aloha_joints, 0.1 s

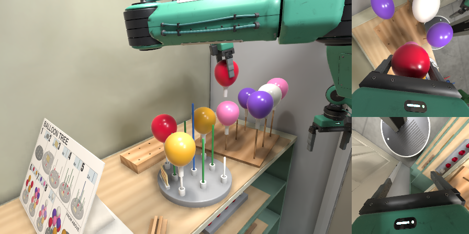R joints -36 -5 -29 137 -21 -105 45, 202 -99 122, 0 0 -100, 50 87 0, 110. L joints 87 39 -85 109 -84 84 -40, 527 109 381, -7 -19 -98, -94 34 0, 91. Torso joints 881. Base. Camera -136 722 569, 80 -45 -39, -51 -86 -5
[1.515, 0.685, -1.489, 1.906, -1.466, 1.472, -0.702, 0.83, -0.622, -0.096, -0.498, 2.393, -0.370, -1.840, 0.791, 1.00, 0.881, 0.000, 0.000, 0.000]

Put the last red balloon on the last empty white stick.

[1.486, 0.796, -1.490, 2.029, -1.468, 1.467, -0.753, 0.71, -0.623, -0.095, -0.497, 2.388, -0.368, -1.834, 0.792, 1.00, 0.884, 0.000, 0.000, 0.000]
